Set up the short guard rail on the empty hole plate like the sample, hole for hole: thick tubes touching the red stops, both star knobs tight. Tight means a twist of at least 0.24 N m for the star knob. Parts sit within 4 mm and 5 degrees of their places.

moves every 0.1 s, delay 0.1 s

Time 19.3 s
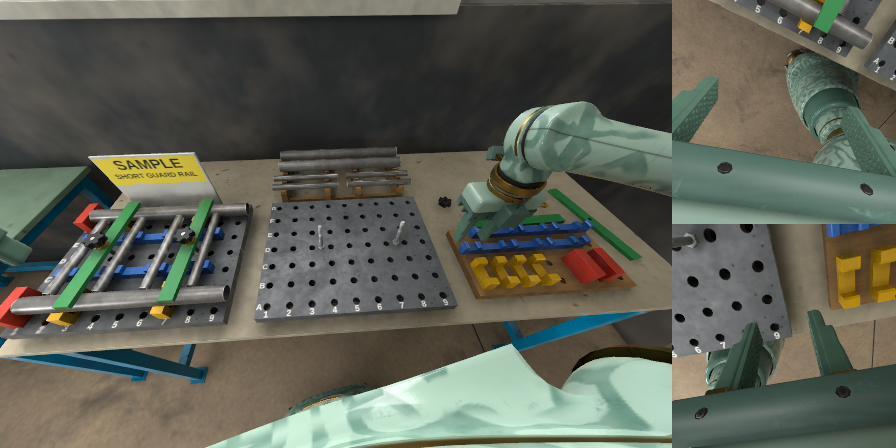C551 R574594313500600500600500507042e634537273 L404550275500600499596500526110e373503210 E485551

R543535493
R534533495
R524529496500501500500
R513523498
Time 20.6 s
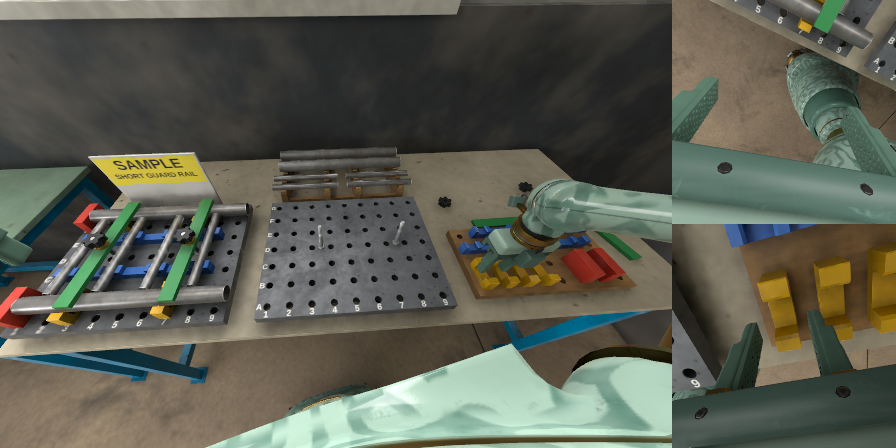C551 R595620310500600500600500506042e638534260 L404550275500600499596501526110e373503210 E485551

R499518500
R500516500
R500513500
R500507500
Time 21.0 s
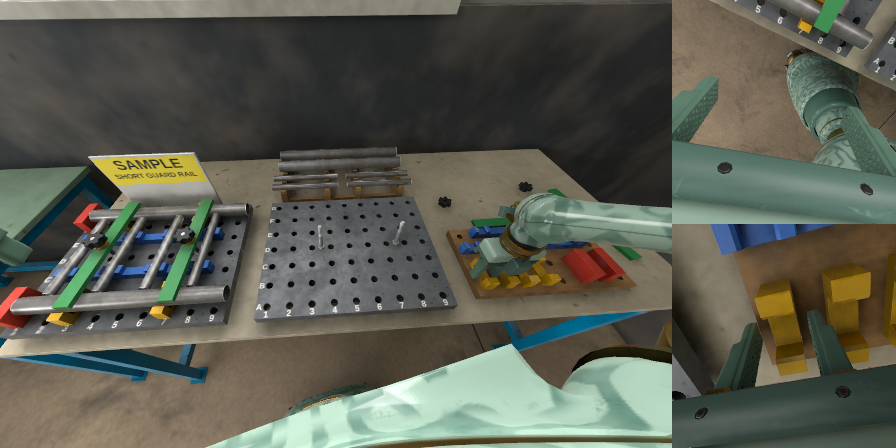C551 R595628310500600500600500506042e637536264 L404550275500600499596501526110e373503210 E485551

hold
hold
R500499499500500500460
R500500499500500500460
R500500500500500500466
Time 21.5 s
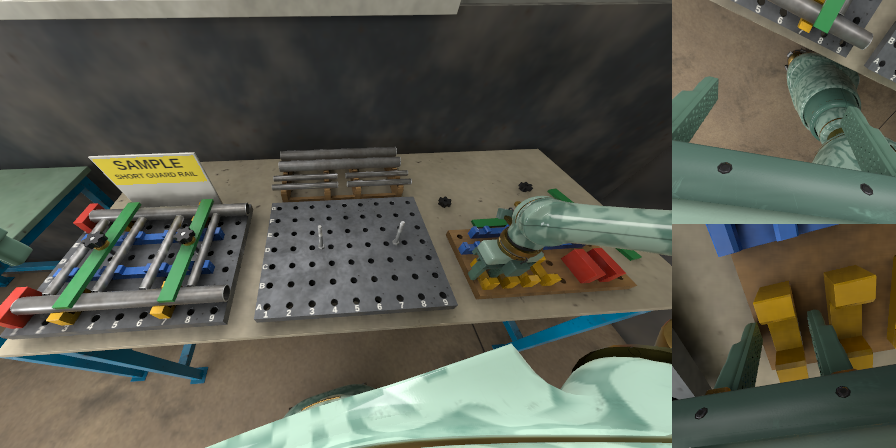C551 R595629310500600500600500506034e637537264 L404550275500600499596501526110e373503210 E485551

hold
hold
hold
R499491500
R499480500
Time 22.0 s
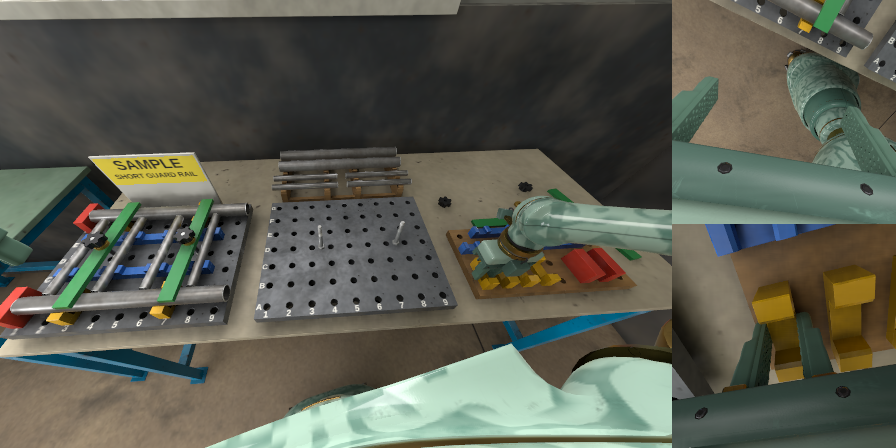C551 R595628310500600500600500506024e637537264 L404550275500600499596501526110e373503210 E485551

R499468500
R496460500
R490452504
R481448509
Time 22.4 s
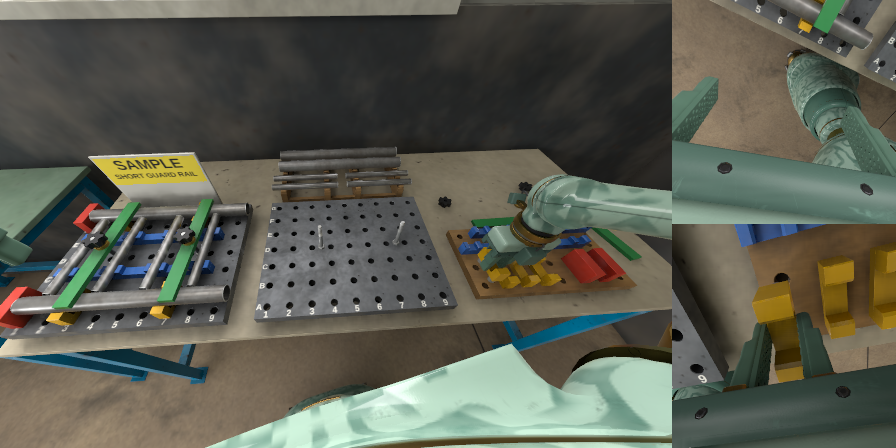C551 R593614311500600500600500506024e638533260 L404550275500600499596501526110e373503210 E485551

R469454514
R458463518
R451473522501500500500 L500500500
R447483524e473517556
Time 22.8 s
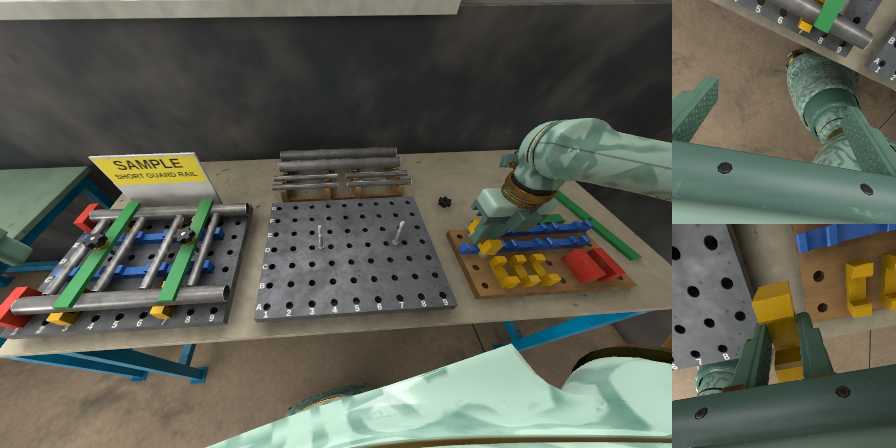C551 R579596318500600500600500506024e635536269 L404550275499600499596501526110e373503210 E485551

R446491524e468513555
R445495524e462511553
R444499523501500501500e460510547
R445500523
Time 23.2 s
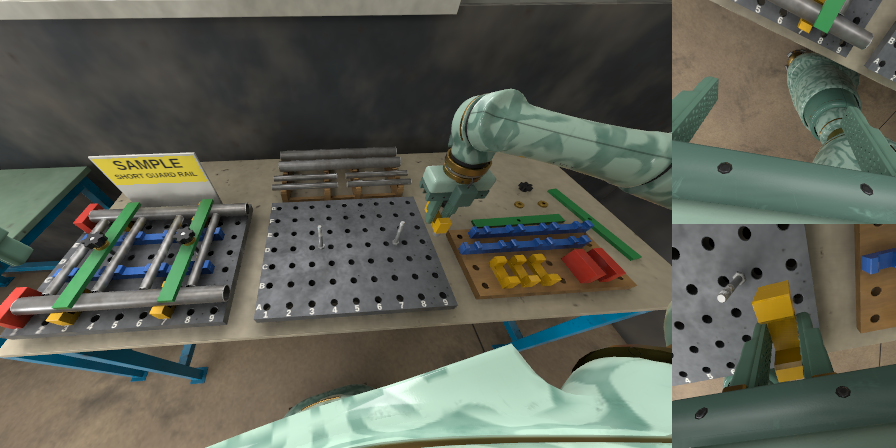C551 R555593328501600501600499506024e621542293 L404550275499600499596501526110e373503210 E485551

R445501524501499501500
R446502524
R446502524
R446501523502500501500
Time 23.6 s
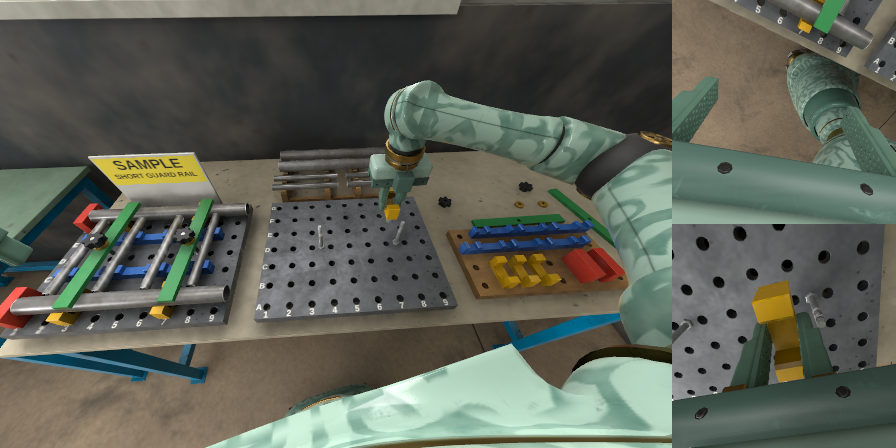C551 R532594339501600501600499507024e601545310 L404550275499600499596501526110e373503210 E485551

R446502523
R445503524
R446506524
R448510523e442511504
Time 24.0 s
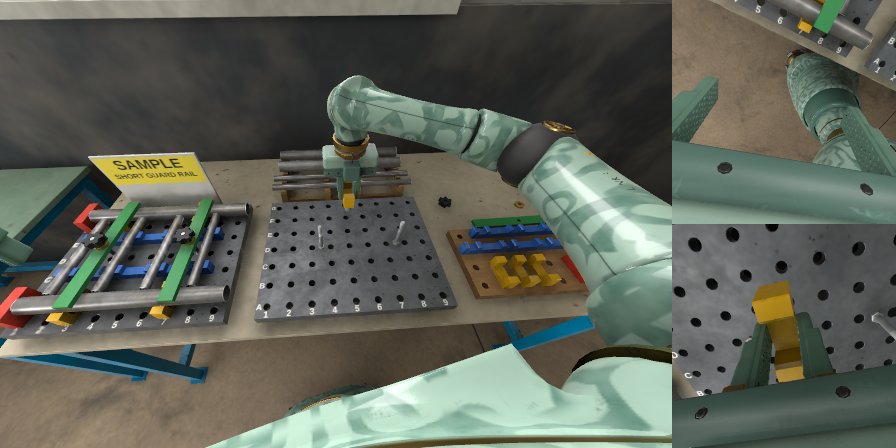C551 R508596350501600502600499507024e577546319 L404550275499600499596501526110e373503210 E485551

R453519520e445515498
R460527517
R472530513
R485530507
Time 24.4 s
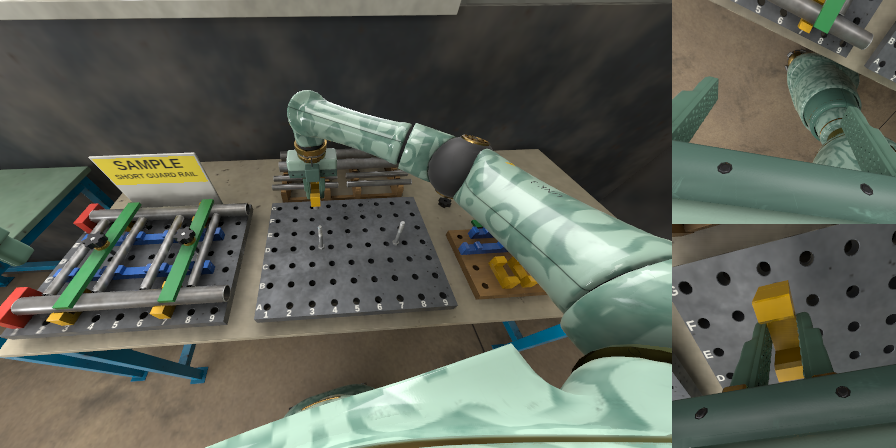C551 R488606359501600502600499507024e551551319 L404550275499600499596501526110e373503210 E485551

R494525503
R499518502
R501510500
hold
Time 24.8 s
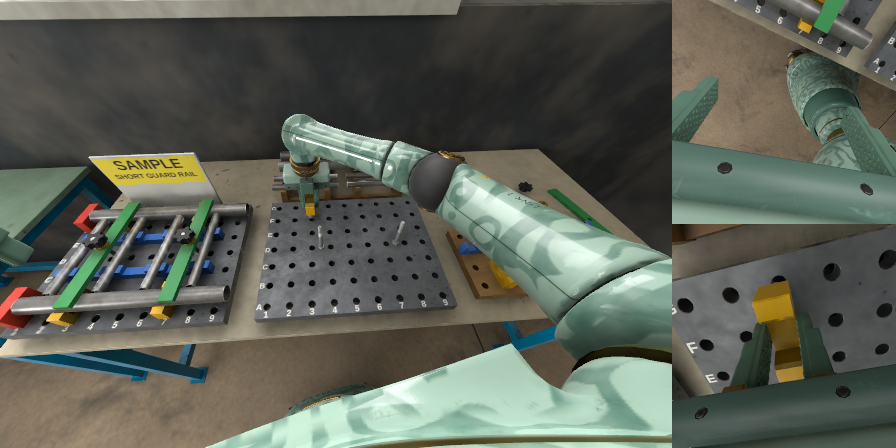C551 R485616360500600503600500507024e544556316 L404550275500600499596501526110e373503210 E485551

hold
R501499500
hold
hold
hold
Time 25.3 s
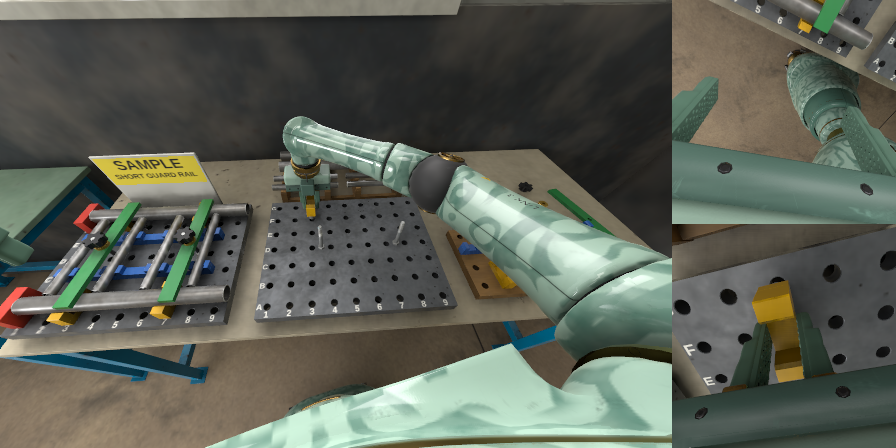C551 R486616360500600504600500507024e544557316 L404550275500600499596501526110e373503210 E485551

hold
hold
R501497499
hold
R500498499
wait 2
R500501500501500500500
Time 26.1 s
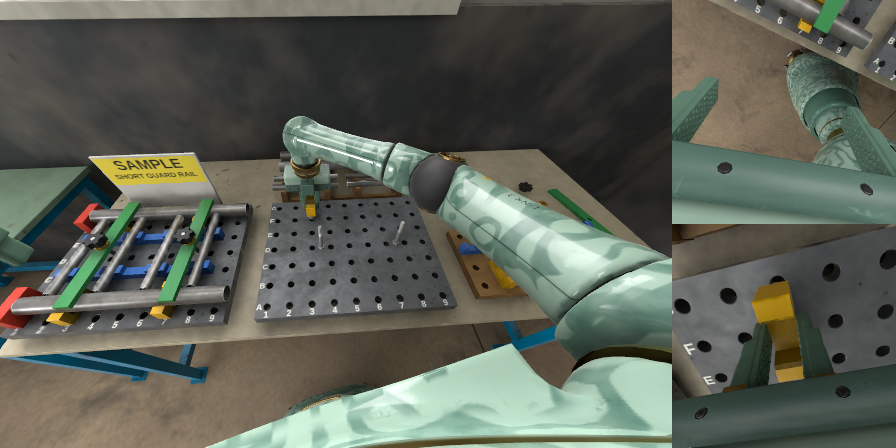C551 R486616360500600504600500507024e545557316 L404550275500600499596501526110e373503210 E485551

R500504501
R500506500
R500507500
R501507500
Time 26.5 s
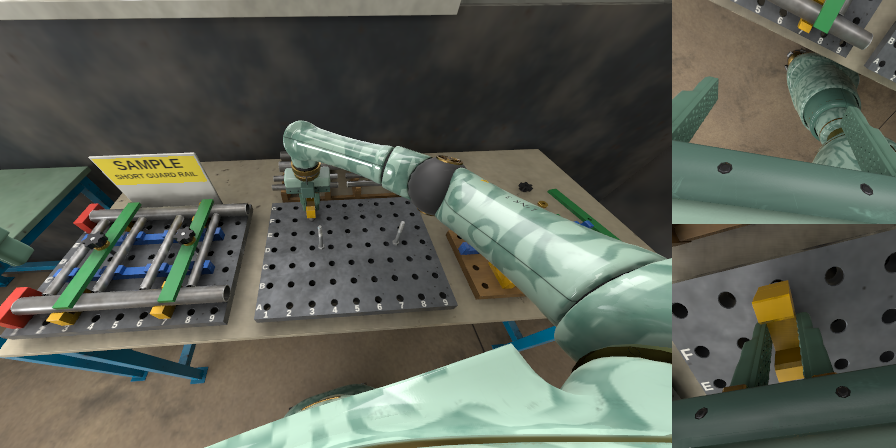C551 R486619360500600504600500507024e544558316 L404550275500600499596501526110e373503210 E485551

R500507499
R500507500
R500506499
R500503499
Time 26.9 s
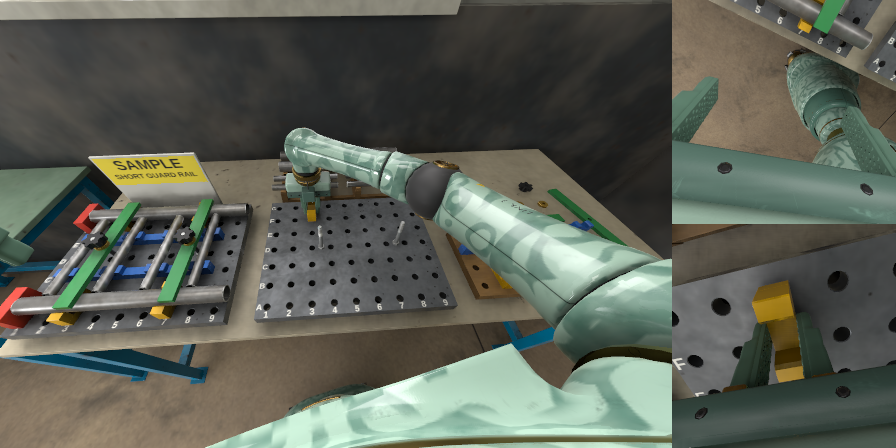C551 R486622361500600504600500507024e543560315 L404550275500600499596501526110e373503210 E485551

hold
hold
R500501499500499500512
hold
hold
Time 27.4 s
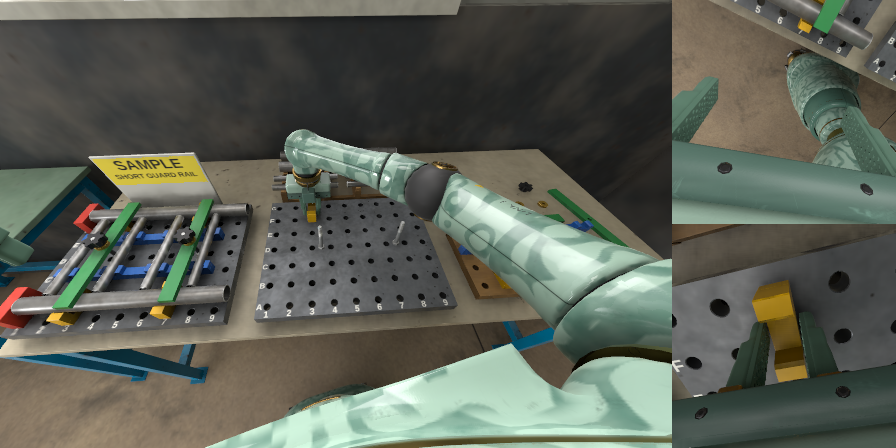C551 R486623361500600504600499508036e543560315 L404550275500600499596501526110e373503210 E485551

hold
hold
hold
R500486500
R501472499500500500506
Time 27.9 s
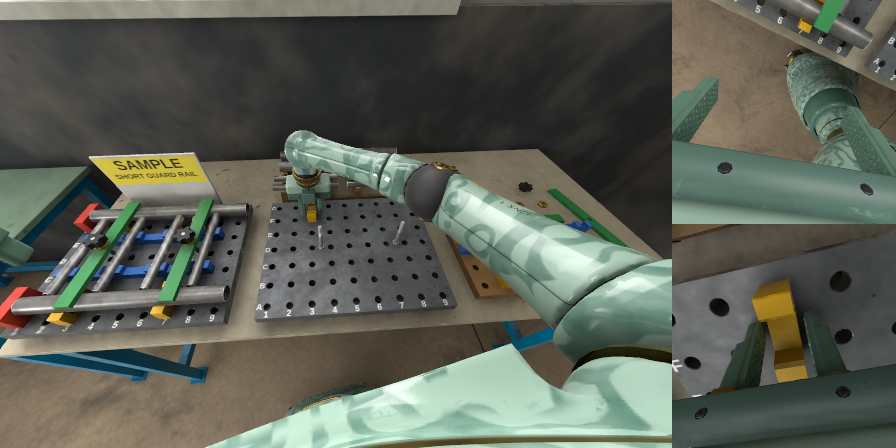C551 R486623360500600504600499508036e543560315 L404550275500600499596501526110e373503210 E485551

R506460497
R514454494
R530461489
R545473483
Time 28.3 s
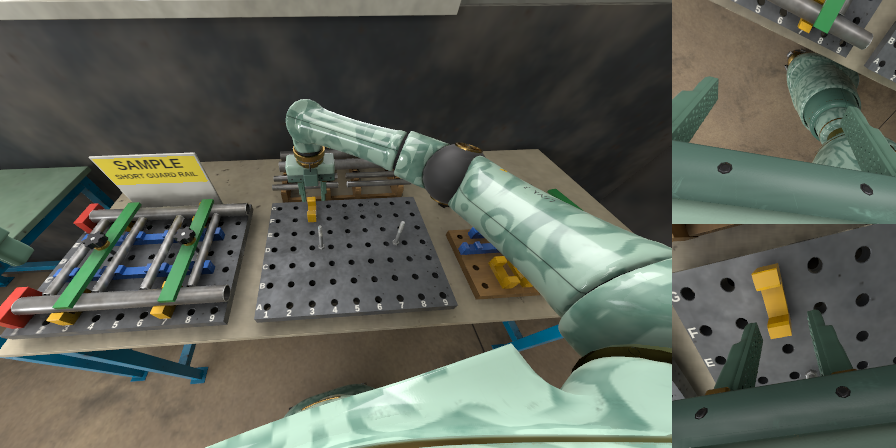C551 R490605359500600505600500508042e550554318 L404550275500600499596500526110e373503210 E485551

R553485479
R556493477
R557498477498501499500
R557499477
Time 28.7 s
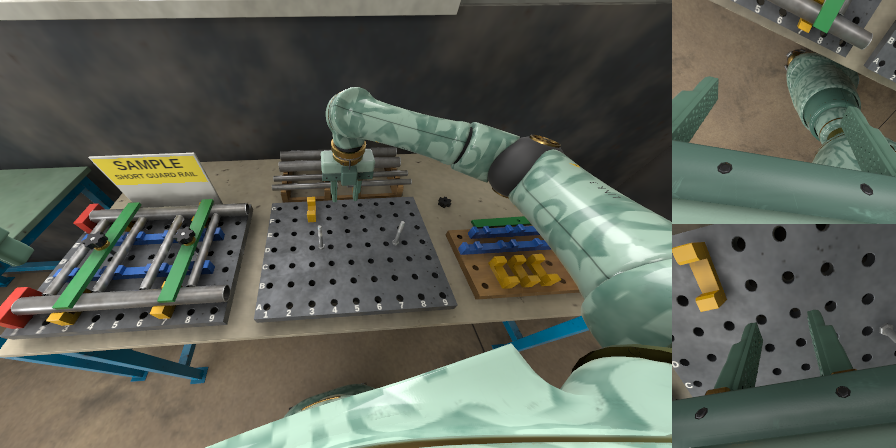C551 R512600350500600505600500508042e575551318 L404550275500600499596500526110e373503210 E485551

R557499476
R557499477
R556499477
R556499477498500500500
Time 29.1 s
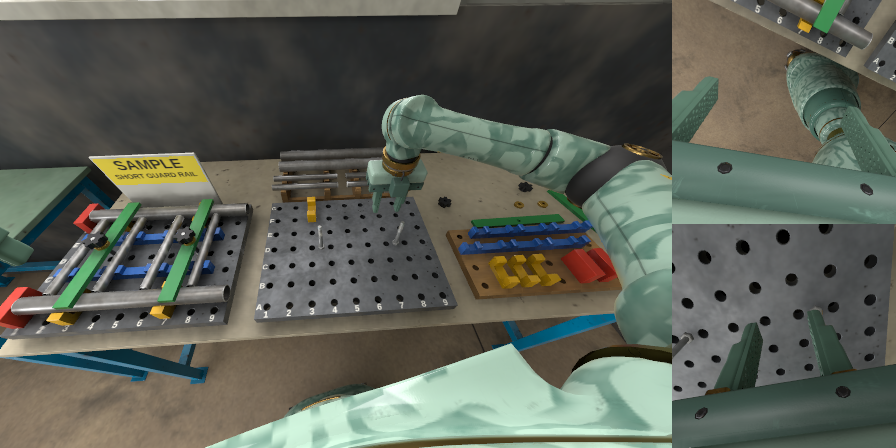C551 R537599340500600504600500507042e600549310 L404550275500600499596500526110e373503210 E485551

R557499477
R556500477498500499500
R556499477
R557499477
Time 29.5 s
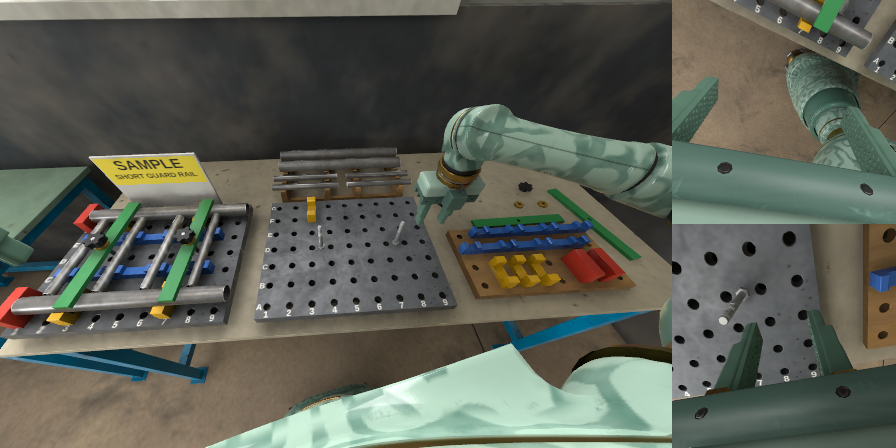C551 R561599330500600502600500507042e620546293 L404550275500600499596500526110e373503210 E485551

R556499477
R557499477499501499500
R556503477
R554508478
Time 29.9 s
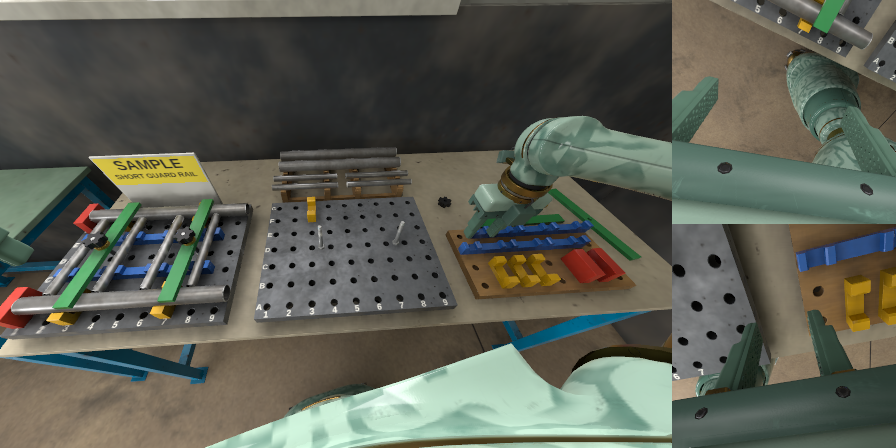C551 R585599320500600502600500506042e635537270 L404550275500600499596500526110e373503210 E485551

R550517480499500500500
R542526483e504491471
R527531489
R515531495
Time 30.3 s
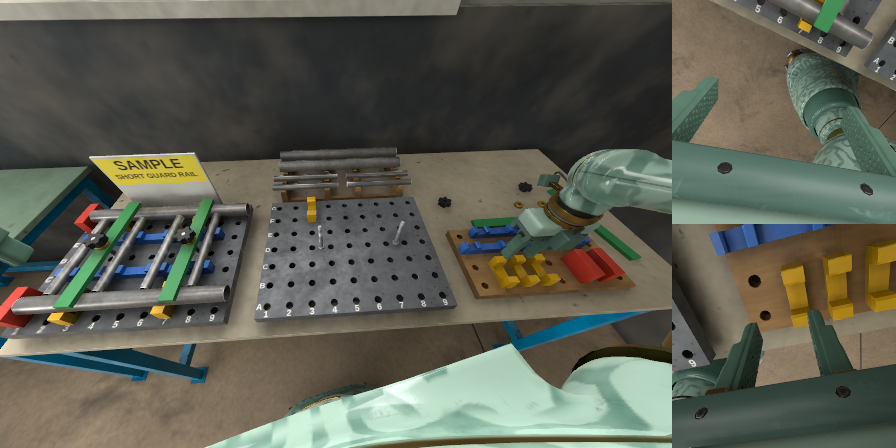C551 R605608312499600501600500506042e639529253 L404550275500600499596500526110e373504210 E485551

R506525498
R501517499
R500509499
hold
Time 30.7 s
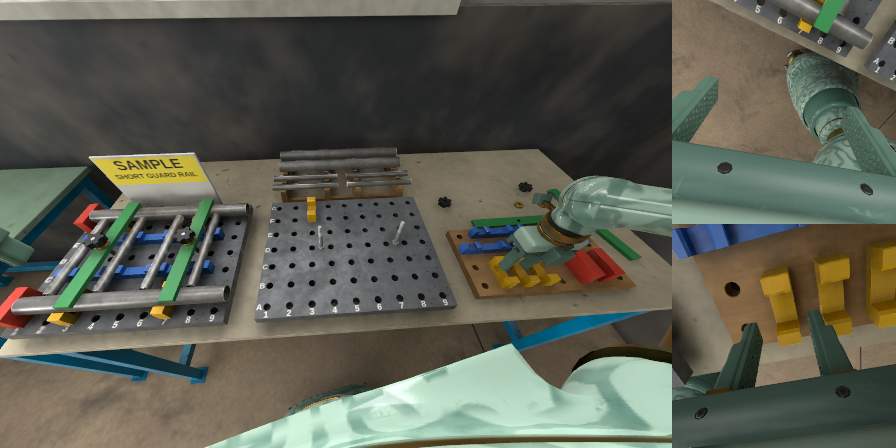C551 R607618310500600500600500506042e639530253 L404550275500600499596501526110e373503210 E485551

hold
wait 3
R500500501
hold
hold
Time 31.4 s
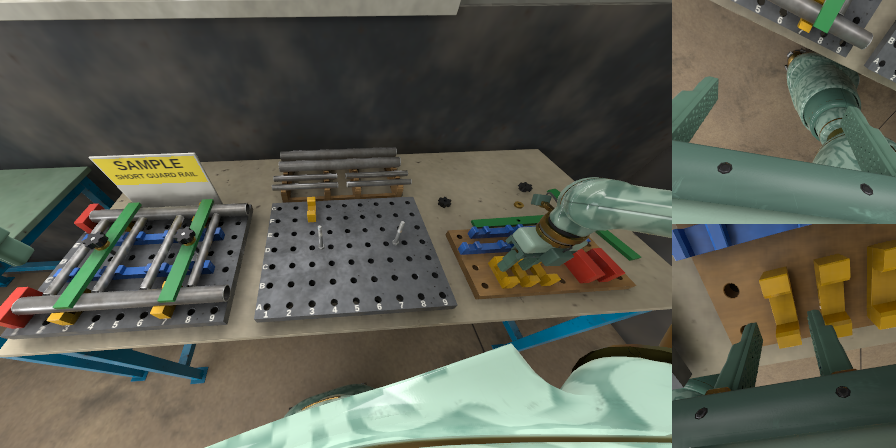C551 R607618311500600501600500506042e639530254 L404550275500600499596501526110e373503210 E485551

hold
R499507500
R499516501499500500500
R499519502
R500518501
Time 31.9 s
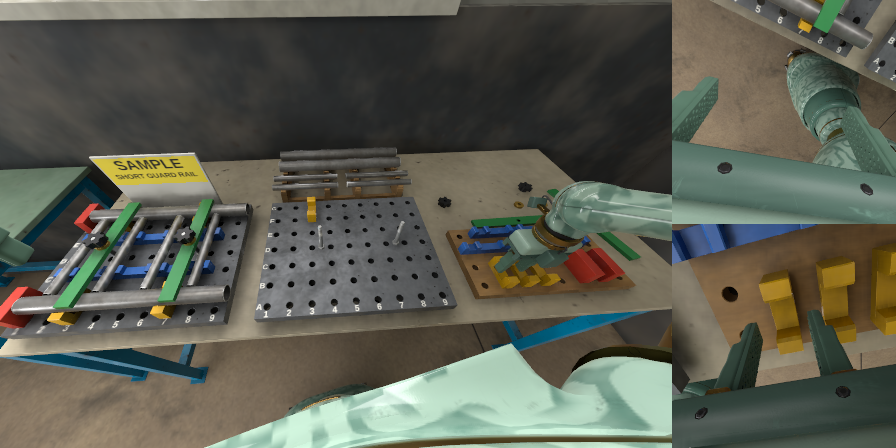C551 R607621311500600500600500506042e638532256 L404550275500600499596501526110e373503210 E485551

R500515500
R500513499
hold
R500502500
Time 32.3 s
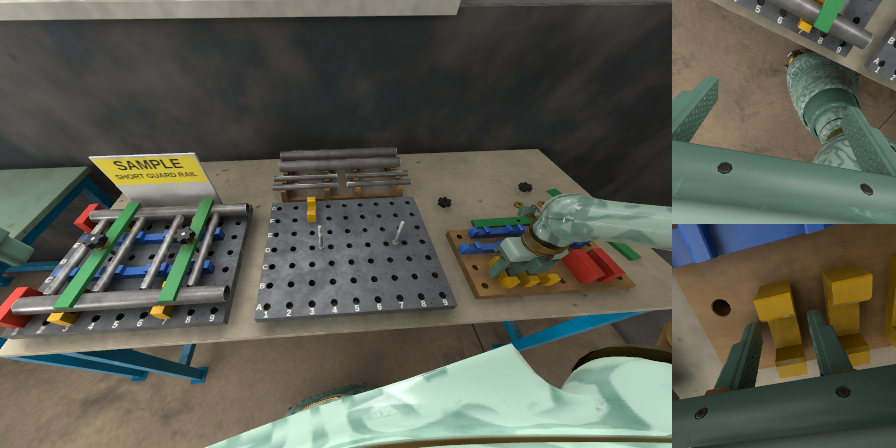C551 R607629311500600499600500506042e638534260 L404550275500600499596501526110e373503210 E485551

hold
R500499499500500499460
R500499499500500500460
R500500500500500500466
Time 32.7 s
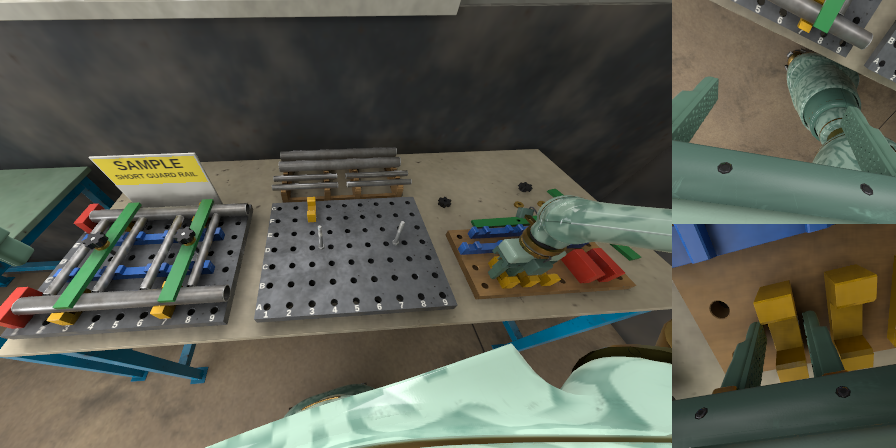C551 R607629311501600500600499506024e638534260 L404550275500600499596501526110e373503210 E485551

hold
hold
hold
R499491500
R499480500
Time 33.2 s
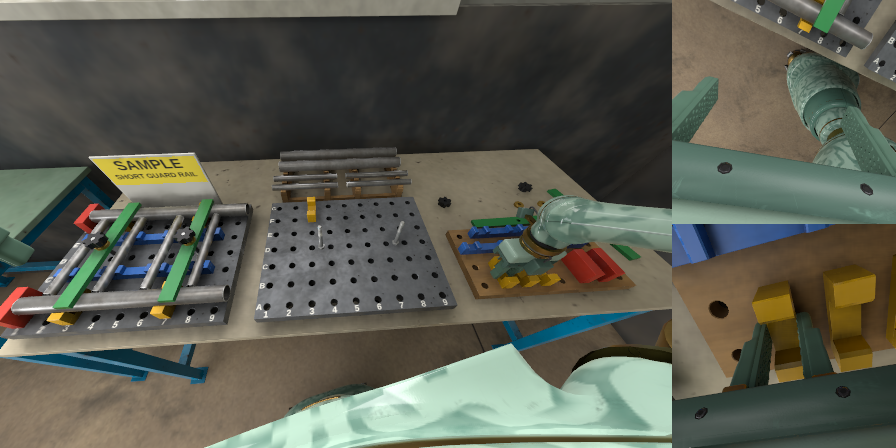C551 R607629311501600500600499506024e638534260 L404550275500600499596501526110e373503210 E485551

R495469502
R489464507
R475468518
R461478529
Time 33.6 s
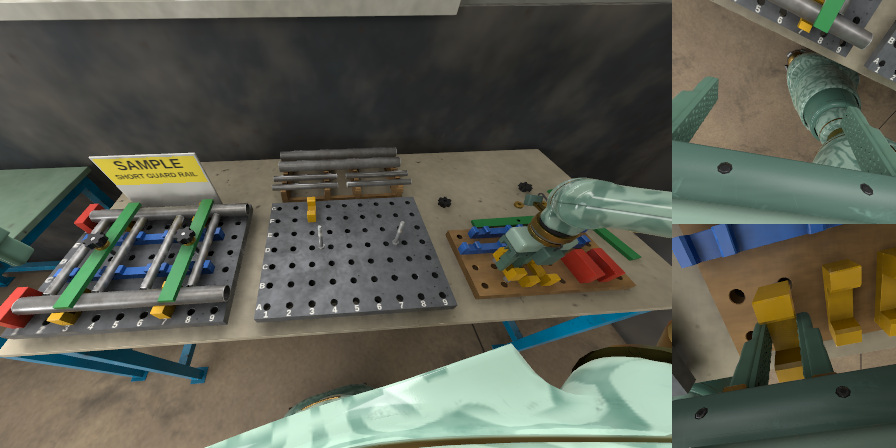C551 R605618313500600500600500506024e638531257 L404550275500600499596501526110e373503210 E485551

R453488535
R451494535
R450496535
R451496534e471519548
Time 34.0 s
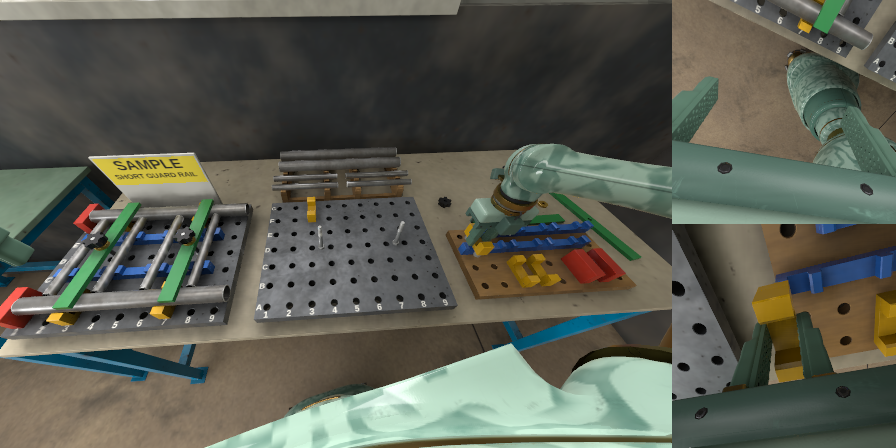C551 R586612327501600499600499506024e633540274 L404550275499600499596501526110e373503210 E485551

R450497535e467514547
R450497535
R450497534
R451496534
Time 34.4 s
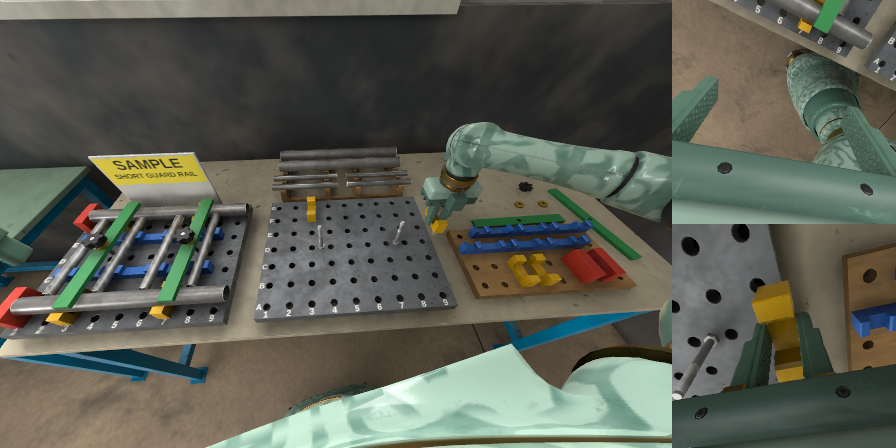C551 R565611342501600499600499506024e618548295 L404550275499600499596501526110e373503210 E485551

R453497533
R455498532500500500500
R462503527
R471508520
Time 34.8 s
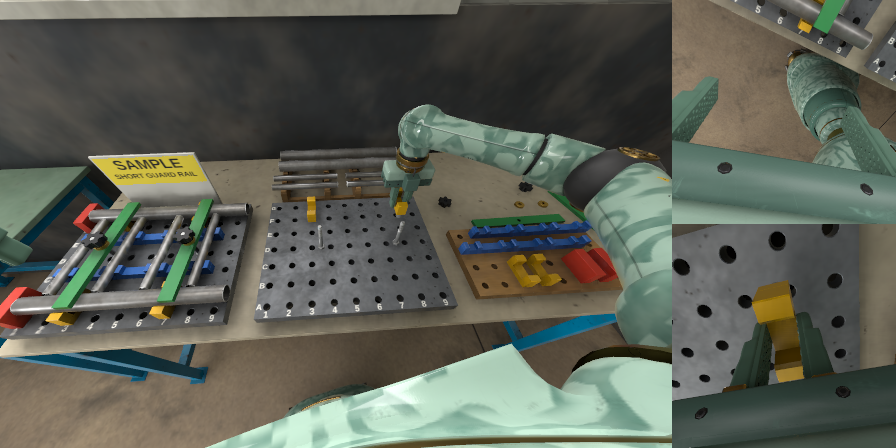C551 R544610357502600498600499506024e598551311 L404550275499600499596501526110e373503210 E485551

R484512511
R495512505
R500508501
hold
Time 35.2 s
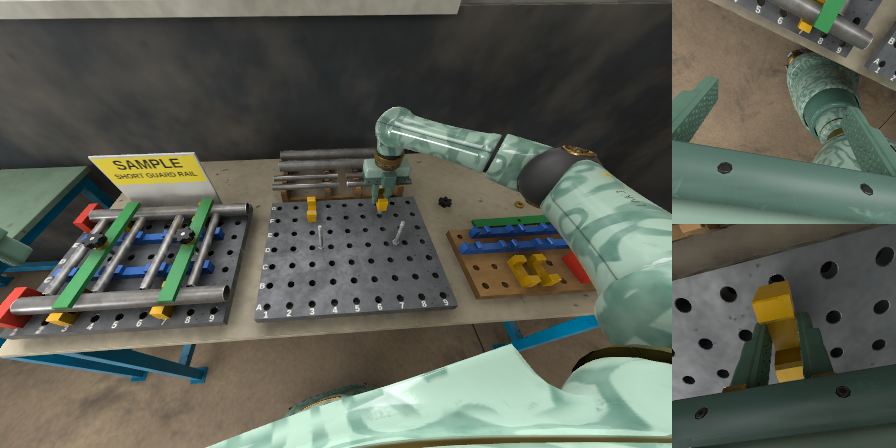C551 R536615363502600499600498506024e587554315 L404550275500600499596501526110e373503210 E485551

hold
hold
hold
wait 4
R500501499502499501500
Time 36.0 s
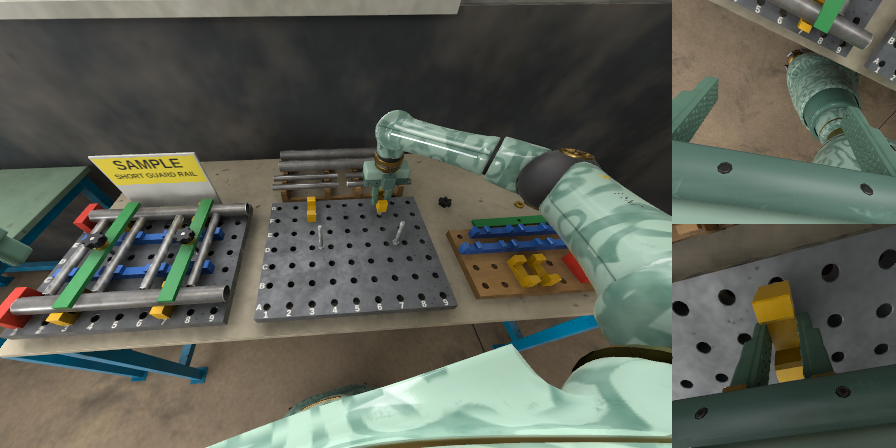C551 R536616363501600499600499506024e587554314 L404550275500600499596501526110e373503210 E485551

R500504499504499501500
R500506500
R500507500
R500507499
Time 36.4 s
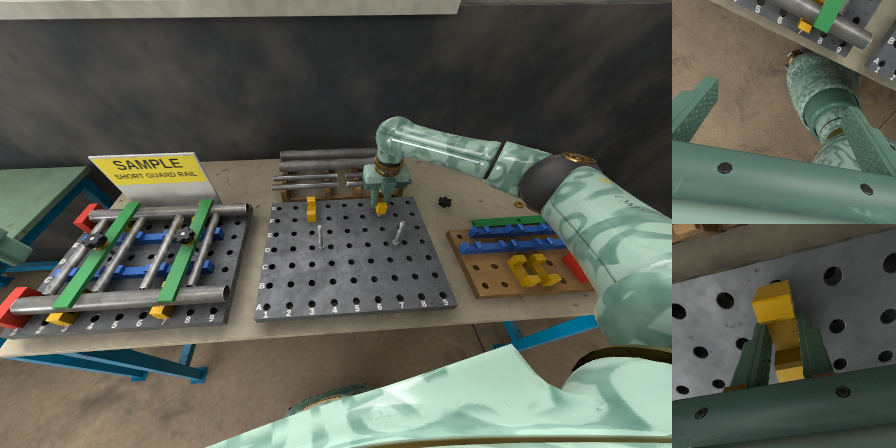C551 R536619363501600503600499507024e589555314 L404550275500600499596501526110e373503210 E485551

R500507499
R500507499
R501506499
hold
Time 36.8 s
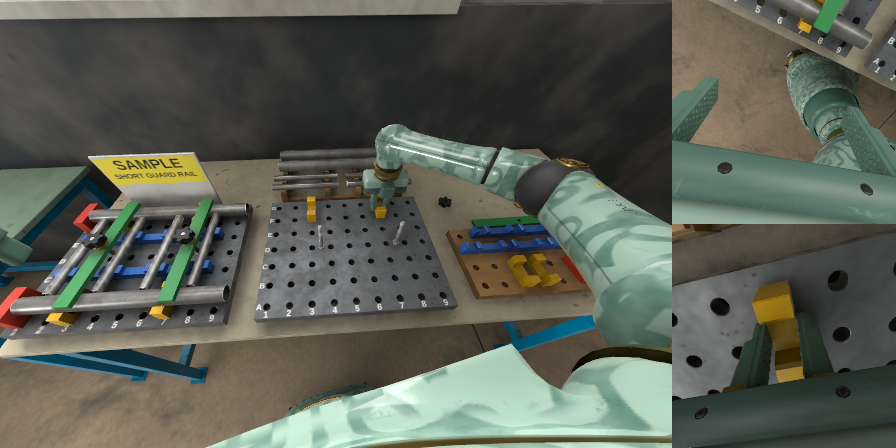C551 R536622363501600503600499507024e588557313 L404550275500600499596501526110e373503210 E485551

R500500499
hold
hold
R500501499501500500512
